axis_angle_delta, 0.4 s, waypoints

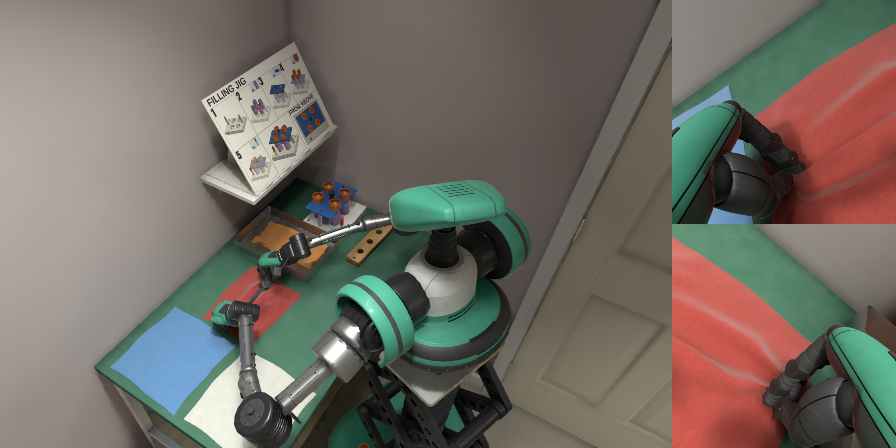R 530 197 14, -2 6 -100, 90 43 1, 0, tips 13 43 120, 24 42 123, 6 57 122, -10 42 56, -22 42 51. L 458 368 14, 6 -12 -99, -95 -32 -1, 0, tips 12 -46 120, 25 -48 125, 6 -61 123, -10 -42 56, -22 -42 51. Base. Camera -395 659 1273, 56 -44 -70, -61 -79 1

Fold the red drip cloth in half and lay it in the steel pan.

right position: 0.0 0.0 0.2; rotation: -0.28 0.90 -0.32 0.1; thumb: 0.5 1.6 -0.7; index: -0.5 -0.8 -0.5; middle: 0.0 -0.6 -0.2; ring: 0.0 0.1 0.0; little: 0.0 0.0 0.0
left position: -0.1 0.1 0.1; rotation: 0.07 0.99 0.13 0.3; thumb: 0.6 -1.7 -0.8; index: -0.7 1.5 -0.7; middle: -0.1 0.8 -0.3; ring: 0.0 -0.1 0.0; little: 0.1 0.1 0.1
base: 0.0 0.0 0.0
